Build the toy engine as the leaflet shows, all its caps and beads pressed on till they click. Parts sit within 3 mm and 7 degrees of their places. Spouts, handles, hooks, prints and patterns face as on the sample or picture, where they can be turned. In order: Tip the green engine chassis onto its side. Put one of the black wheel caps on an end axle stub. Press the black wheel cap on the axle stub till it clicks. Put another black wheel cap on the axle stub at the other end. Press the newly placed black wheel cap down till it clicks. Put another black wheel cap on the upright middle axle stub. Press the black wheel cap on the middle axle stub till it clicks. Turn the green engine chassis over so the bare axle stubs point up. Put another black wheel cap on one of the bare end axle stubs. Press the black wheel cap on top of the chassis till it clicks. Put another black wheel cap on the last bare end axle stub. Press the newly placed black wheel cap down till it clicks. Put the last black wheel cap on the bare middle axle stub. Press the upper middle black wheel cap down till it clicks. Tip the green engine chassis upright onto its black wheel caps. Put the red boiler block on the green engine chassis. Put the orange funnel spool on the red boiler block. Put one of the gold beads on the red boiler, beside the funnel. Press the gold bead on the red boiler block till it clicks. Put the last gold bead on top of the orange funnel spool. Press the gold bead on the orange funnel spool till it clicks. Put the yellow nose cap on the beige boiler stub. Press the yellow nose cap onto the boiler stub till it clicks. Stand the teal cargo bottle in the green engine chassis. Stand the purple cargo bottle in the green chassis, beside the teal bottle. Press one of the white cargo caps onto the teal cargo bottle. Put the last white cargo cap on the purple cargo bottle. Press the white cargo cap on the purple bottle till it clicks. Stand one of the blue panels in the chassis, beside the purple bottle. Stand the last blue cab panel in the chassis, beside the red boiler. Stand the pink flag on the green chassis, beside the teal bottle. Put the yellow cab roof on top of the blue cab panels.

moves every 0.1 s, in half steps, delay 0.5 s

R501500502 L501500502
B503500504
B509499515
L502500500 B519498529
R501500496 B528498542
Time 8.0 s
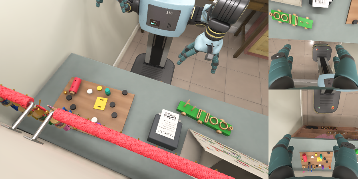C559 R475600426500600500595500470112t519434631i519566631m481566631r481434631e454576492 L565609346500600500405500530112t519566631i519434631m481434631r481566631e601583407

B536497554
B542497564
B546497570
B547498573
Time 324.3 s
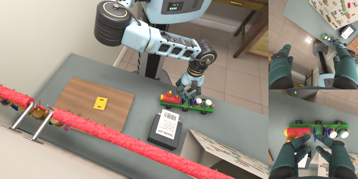C559 R558638329506599485599493490015t519484631i519516631m481515631r481485630e479562343 L631550322500600500403500476112t519566631i519434631m481434631r481566631e630524393

R317478489486482501500
R317484489484482502500
R315492489484484502500
R315498489484484502500e441576678
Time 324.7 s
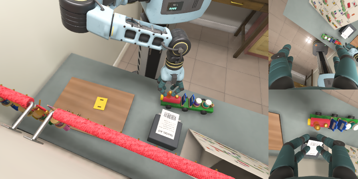C559 R533631326508597478600491499016t519484631i519516631m481516631r481483631e452561356 L631550321500600500403500476112t519566631i519434631m481434631r481566631e630524393

R314506492484484504500e466574668
R315512494484484504500e487568651
R315520494483486505500
R315528494483486505500
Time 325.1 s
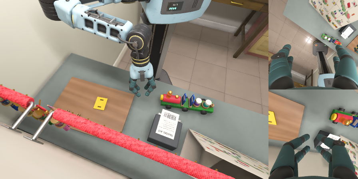C559 R505627324512595471599491510016t519484631i519516631m481516631r481483631e431571383 L630550322500600500403500476112t519566631i519434631m481434631r481566631e630524393

R315534496483486507500e512534585
R314540498483486507500e513528566
R316542498481486506500e512524547
R316544498481486506500e509522522
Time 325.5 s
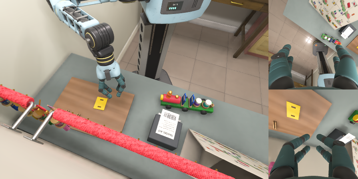C559 R476628322515592464598492520016t519484631i519516631m481516631r481483631e427582408 L630550322500600500403500476112t519566631i519434631m481434631r481566631e630524393

R319544499481486506500e505520502
R326542500483486507500e502520484
R354540500485488506500
R387536502489492504500
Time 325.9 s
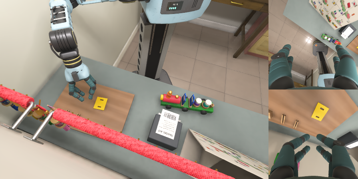C559 R448633320517589457596496528016t519484631i519516631m481516631r481483631e429587420 L630550322500600500403500476112t519566631i519434631m481434631r481566631e630524393

R430526502
hold
hold
hold
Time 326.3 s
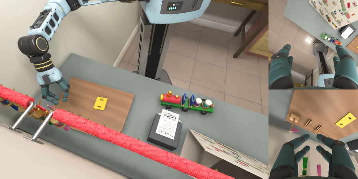C559 R420640319519585451593500536016t519484631i519516631m481516631r481483631e430590419 L630550322500600500403500476112t519566631i519434631m481434631r481566631e630524393

hold
hold
hold
hold
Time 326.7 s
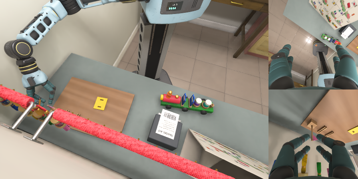C559 R409644319520583448592502539016t519484631i519516631m481516631r481483631e430591417 L630550321500600500403500476112t519566631i519434631m481434631r481566631e630524393

hold
R503496503
hold
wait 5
R506516489
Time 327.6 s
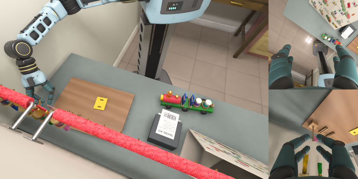C559 R409644319519583448592503539016t519484631i519516631m481516631r481483631e430591417 L630550322500600500403500476112t519566631i519434631m481434631r481566631e630524393

R512534476
R513542469
R512538470t500506500i500495500m500495500r500506500
R509524479
R506512489t500506500m500495500r500506500
R505504496t500506500i500495500m500495500r500506500
R504502499t500506500i500495500m500495500r500506500
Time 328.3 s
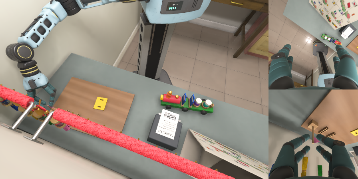C559 R410648316519583448592503539016t519484631i519516631m481516631r481483631e429591414 L630550322500600500403500476112t519566631i519434631m481434631r481566631e630524393

Rt500505500i500495500m500495500r500506500
Rt500500499i500501500m500495500
Rt500505498i500495498m500496498r500505498
Rt500508496i500490495m500491495r500509495
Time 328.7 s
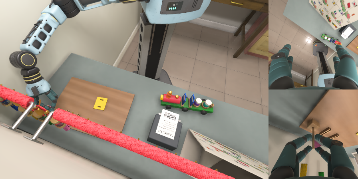C559 R411651313519583448592503539005t519490631i519511631m481511631r481489631e429590411 L630550321500600500403500476112t519566631i519434631m481434631r481566631e630524393

Ri500489495
hold
Rt500506497i500491496m500493496r500507496
R503498501t500505498i500493497m500495498r500505497
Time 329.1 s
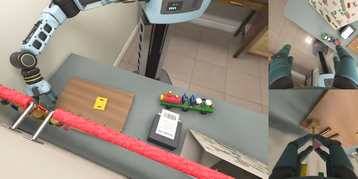C559 R411652313519583448592503539002t519492632i519510631m481507632r481494632e429590411 L630550322500600500403500476112t519566631i519434631m481434631r481566631e630524393

Rt500504498i500495498m500497498r500503498
R504498499t500504499i500496498m500498499r500502499
Rt500503499i500496499
Ri500497499m500499500r500502500
Rr500501500
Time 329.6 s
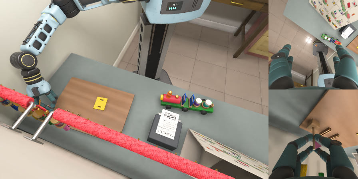C559 R411652312519583448592503539001t519493631i519510631m481507630r481494630e429590411 L630550322500600500403500476112t519566631i519434631m481434631r481566631e630524393

Rm500499500
Rt500503499i500497499
hold
hold
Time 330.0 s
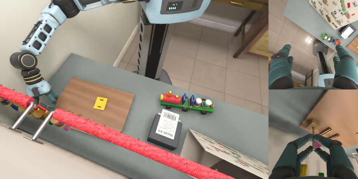C559 R411652312519583448592503539002t519492631i519510631m481507630r481494631e429590410 L630550322500600500403500476112t519566631i519434631m481434631r481566631e630524393

Rt500505498i500493497m500495498r500505497
Rt500507497i500489496m500491496r500509496
Ri500489495
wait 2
Rt500503498i500495498m500496498r500504498
Rt500501500i500501500m500499500r500500499
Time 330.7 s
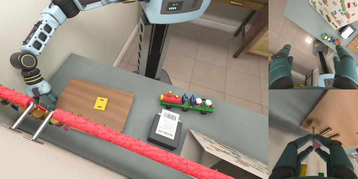C559 R411652312519583448592503539001t519493631i519510631m481507631r481494630e429590410 L631550322500600500403500476112t519566631i519434631m481434631r481566631e630524393

Rt500498500i500502500m500502500r500498500
Rt500496500i500504500m500504500r500496500
Rt500493500i500505500m500505500r500494500
Rm500505500r500494500
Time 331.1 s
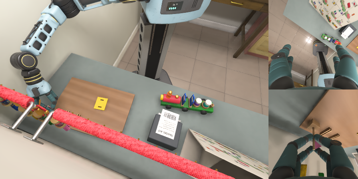C559 R411652312519583448592503539000t519493631i519509631m481507630r481495630e429590410 L630550322500600500403500476112t519566631i519434631m481434631r481566631e630524393

Rt500497500i500501500
Rr500497501
hold
hold
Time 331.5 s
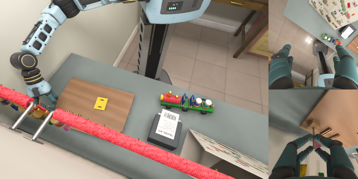C559 R411652312519583448592503539006t519490631i519513631m481509631r481492630e429590410 L630550322500600500403500476112t519566631i519434631m481434631r481566631e630524393

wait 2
R502498499
R504498499t500505500i500495500m500496501r500506500
hold
Rt500505500i500495500m500496500r500506500
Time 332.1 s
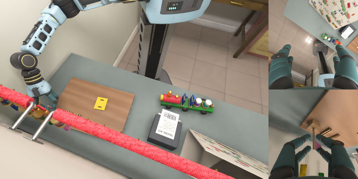C559 R411652312519583448592503539012t519486631i519515631m481513631r481486631e429590410 L630550322500600500403500476112t519566631i519434631m481434631r481566631e630524393

R503496501t500505500i500495500m500494500r500506500
Rt500501500i500495500m500494500r500505500
Rt500502499i500498499m500498499r500502499
Rt500505498i500493497m500495497r500506497
Rt500508497i500490495m500492495r500510495
Rr500509495
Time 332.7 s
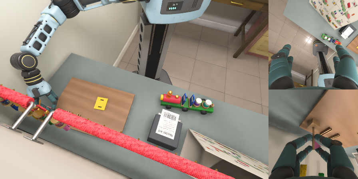C559 R411652312519583448592503539004t519491631i519510631m481510631r481491631e429590410 L630550321500600500403500476112t519566631i519434631m481434631r481566631e630524393

Ri500489495m500491496r500509496
hold
Rr500509496
hold
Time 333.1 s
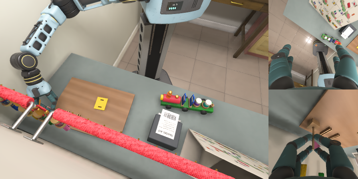C559 R411652311519583448592503539002t519491631i519509631m481507631r481494631e429590410 L630550322500600500403500476112t519566631i519434631m481434631r481566631e630524393

hold
R501498504i500491496m500493497r500507496
R500496506t500506498i500492497m500494498r500507497
Rt500505498r500506498
R498494507i500493497
R498492507m500495498
R500488506r500506497
R500488504
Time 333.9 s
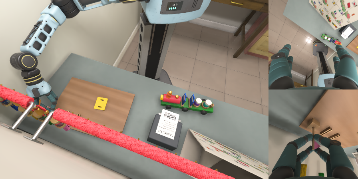C559 R411652311519583448592503539001t519492631i519509631m481507630r481495630e429590410 L630550322500600500403500476112t519566631i519434631m481434631r481566631e630524393

Rr500505497
Rt499504498
Ri500493497
hold
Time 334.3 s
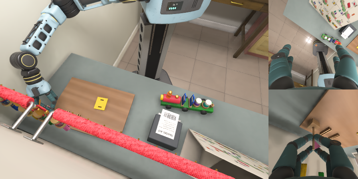C559 R411651312519583448592503539001t519492631i519509631m481507631r481494631e429590411 L631550322500600500403500476112t519566631i519434631m481434631r481566631e630524393

hold
hold
hold
hold
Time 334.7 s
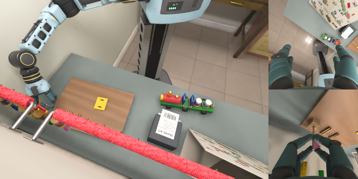C559 R411650312519583448592503539001t519492631i519509631m481507631r481494631e429590411 L630550322500600500403500476112t519566631i519434631m481434631r481566631e630524393

R503478507
R508458516
R527456545
R549464569e515514582
R585470568500498500500e519514585
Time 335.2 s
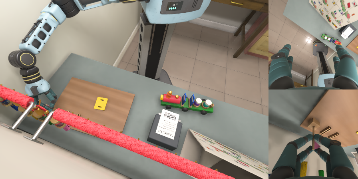C559 R411650312519583448592503539001t518492631i519509631m481507631r481494631e429590411 L630550322500600500403500476112t519566631i519434631m481434631r481566631e630524393

R618468548500496500500e516508569
R645464518500494500500e509498539
R660462497499492498500e501490513
R668462483e494488490
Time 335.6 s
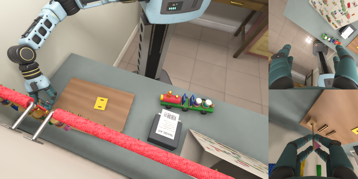C559 R414645317519583448592503538001t518492631i519509631m481507631r481494631e430590418 L630550321500600500403500476112t519566631i519434631m481434631r481566631e630524393

R671462480499492498500e488486470
R672460479499492498500e483482453
R672460479499492496500e482478434
R672462479499492496500e482472417
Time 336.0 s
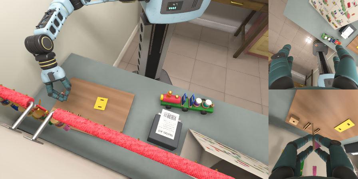C559 R434639322519583448591504540001t518492631i519509631m481507631r481494631e432591427 L631550322500600500403500476112t519566631i519434631m481434631r481566631e630524392

R673464481t501504499i499493497r500505498e484468401
R674466483499492498500i499493497e490458381
R673468487499492498500i498493497
R673474492499492498500i498493497
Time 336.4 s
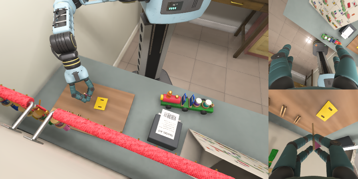C559 R460634318521583449590504543001t518492631i519509631m481507631r481494631e429588421 L630550322500600500403500476112t519566631i519434631m481434631r481566631e630524392

R675478497i498493497
R677484501499492496500i498493497
R678488505499492496500i498493497
R679492507499492496500i498493497
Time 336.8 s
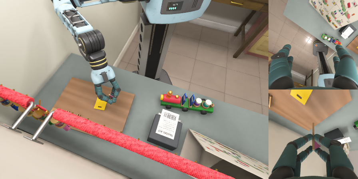C559 R487628315524583449589503546001t519492632i519509631m481507631r481494631e427582404 L630550321500600500403500476112t519566631i519434631m481434631r481566631e630524393

R679498511499492498500i499493497
R678502515499492498500i499493497
R680506519499492496500i499493497
R679508524499492496500i499493497
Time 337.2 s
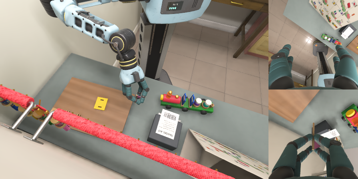C559 R513626314526583450587503549001t519492632i519509631m481507631r481494631e433569379 L630550321500600500403500476112t519566631i519434631m481434631r481566631e630523393

R678512526i499493497
R676512527499492496500i499493497e668498431
R676512525i499493497e669506448
R676512525499492496500i499493497e667510466
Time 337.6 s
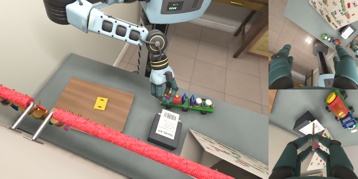C559 R541626315528582450585503552001t519492632i519509631m481507631r481494631e453561356 L631550321500600500403500476112t519566631i519434631m481434631r481566631e630523393

R674516526i499493497e667520481
R659536525499492498500i499493497e655532495
R637556521i499493497
R597568516i499493497
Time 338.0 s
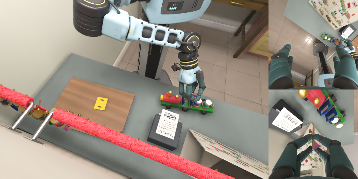C559 R568628318530582451584502555001t519492632i519509631m481507631r481494631e479560343 L631550321500600500403500476112t519566631i519434631m481434631r481566631e630524393

R556566510i499493497
R524548506i499493497
R508528503t500505498i499493497
R501510502499498498500i499493498
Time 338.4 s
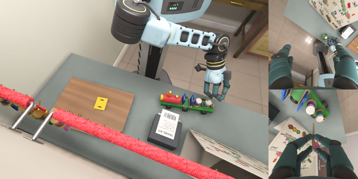C559 R594633321532582452582502558001t519492632i519509631m481507631r481494631e503564341 L631550322500600500403500476112t519566631i519434631m481434631r481566631e630523393

Ri499493498
Ri499493497
R498500501i499493497
hold
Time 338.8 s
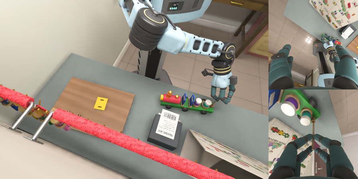C559 R601641322533582452581502558001t519492632i519509631m481507631r481494631e511570342 L631550322500600500403500476112t519566631i519434631m481434631r481566631e630523393

hold
hold
hold
hold
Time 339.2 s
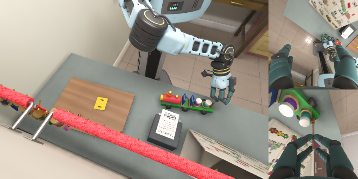C559 R601642322533581452581502559001t519492631i519509632m481507631r481494631e511570342 L631550322500600500403500476112t519566631i519434631m481434631r481566631e630523393

hold
hold
hold
R496500501
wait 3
R496498501497500497500
R494498502493498492500
R494500502490496491500
R493500503489496489500
R494502502
R496504501496498495500
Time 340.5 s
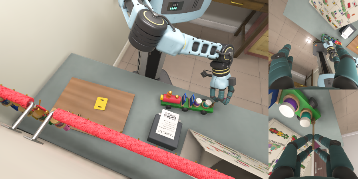C559 R601642322533581452581501559001t519492631i519509632m481507631r481494631e511570342 L631550322500600500403500476112t519566631i519434631m481434631r481566631e630523393

R499506503
R499508503
R499510503
R499510503
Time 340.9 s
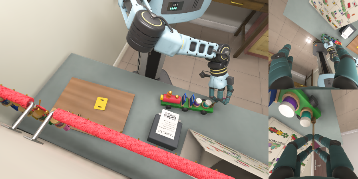C559 R600642322538577449580501560001t519492631i519509632m481507631r481494631e508571341 L631550322500600500403500476112t519566631i519434631m481434631r481566631e630523393

hold
hold
hold
R498500501
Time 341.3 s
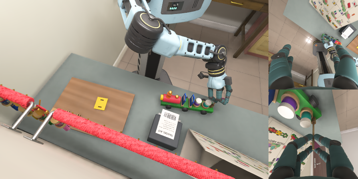C559 R600643322539576448579500561001t519492631i519509632m481507631r481494631e508572341 L631550322500600500403500476112t519566631i519434631m481434631r481566631e630523393

hold
hold
R498506501
R499512503
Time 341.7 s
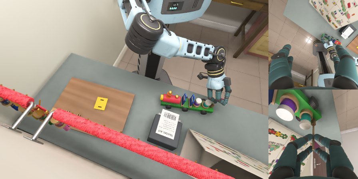C559 R600644322539576448579500561001t519492631i519509632m481507631r481494631e508572341 L631550322500600500403500476112t519566631i519434631m481434631r481566631e630523393

R499516503
R499516503
R498510501
hold
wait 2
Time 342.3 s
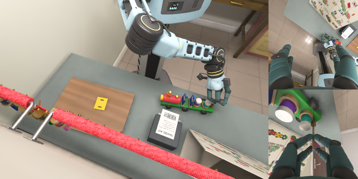C559 R600646322539576449579500561001t519492631i519509632m481507631r481494631e509573341 L631550322500600500403500476112t519566631i519434631m481434631r481566631e630523393

Rt500503499i499495498m500496499r500504499
Rt500501499i500498499m500499499r500501499
Rt500499500i500501500m500501500r500499500
Rt500497500i500503500m500503500r500497500
